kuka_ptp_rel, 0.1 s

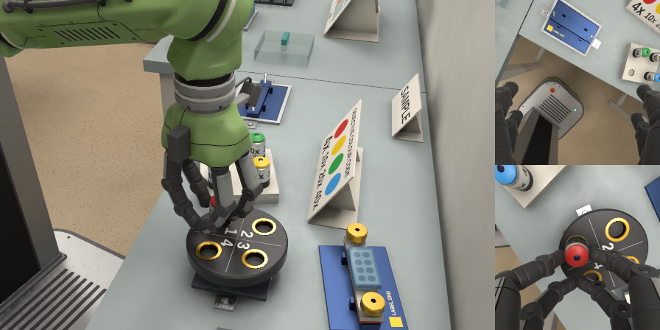R joints -13 23 14 65 135 126 153, 572 -91 77, 1 -1 -100, 100 -9 1, 23, tips 17 -20 146, 18 19 147, -18 6 147, -18 -8 146. L joints 0 -57 65 117 120 148 -105, 326 198 222, 22 0 -98, 69 -71 15, 126, tips 18 74 147, 18 -74 147, -18 -74 147, -18 74 147. Torso joints 789. Camera 827 -467 481, -39 70 -60, 87 49 2

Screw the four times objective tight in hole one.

R: GRIP(24.4)
R: SET_thumb({thumb_x 0.0, thumb_y -1.3, thumb_z -0.7})
R: SET_index({index_x 0.0, index_y 2.1, index_z -0.3})
R: SET_middle({middle_x 0.0, middle_y 1.8, middle_z -0.1})
R: SET_ring({ring_x 0.0, ring_y -1.1, ring_z -0.6})
L: PTP_REL {A1 -0.09, A2 0.02, A3 0.03, A4 -0.04, A5 -0.05, A6 0.02, A7 0.05}
